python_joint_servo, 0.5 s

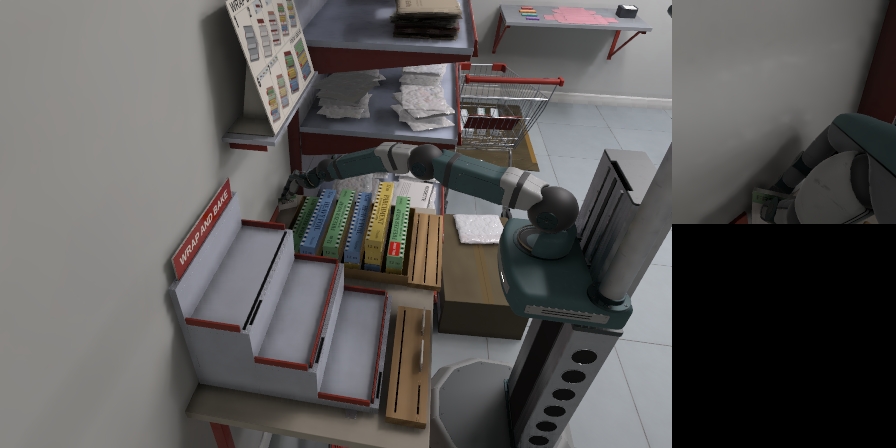R joints 23 80 39 12 54, 849 -293 899, 53 30 -79, 46 -89 -4, 0, tips 15 39 124, 17 53 126, 7 45 63. Torso joints 689. Base. Camera 407 986 1845, 15 -77 -62, -98 -19 -1
arm.servo_j([0.399, 1.391, 0.678, 0.218, 0.935])
arm.gripper.move(0.000)
arm.move_thumb(0.015, 0.039, 0.124)
arm.move_index(0.017, 0.053, 0.126)
arm.move_middle(0.007, 0.045, 0.063)
torso.move(0.689)
base.move(0.000, 0.000, 0.000)

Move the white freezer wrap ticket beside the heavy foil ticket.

arm.servo_j([0.389, 1.359, 0.742, 0.186, 0.933])
arm.move_thumb(0.018, 0.049, 0.120)
arm.move_index(0.019, 0.042, 0.122)
